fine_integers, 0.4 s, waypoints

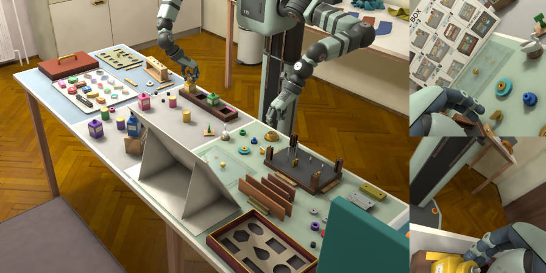R 433 -56 83, 0 0 -100, -76 65 0, 20, tips 12 21 105, 21 52 106, 5 55 105, -9 34 55. L 432 451 109, -1 0 -100, -100 1 1, 51, tips 12 -8 104, 20 -70 105, 6 -71 106, -8 -34 56. Base. Camera 1495 1325 942, -53 -64 -56, -77 64 0
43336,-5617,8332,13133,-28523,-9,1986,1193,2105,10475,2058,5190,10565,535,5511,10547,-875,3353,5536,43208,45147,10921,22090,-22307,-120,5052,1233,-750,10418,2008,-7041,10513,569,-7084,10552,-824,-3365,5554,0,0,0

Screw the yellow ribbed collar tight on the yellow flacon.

43364,-5672,8325,876,-31414,-15,37,1412,3970,9898,1882,4473,10235,452,4533,10133,-876,3353,5236,43200,45103,10957,22093,-22310,-129,5119,1216,-749,10413,2006,-6990,10503,564,-7078,10556,-823,-3365,5564,-4,19,1
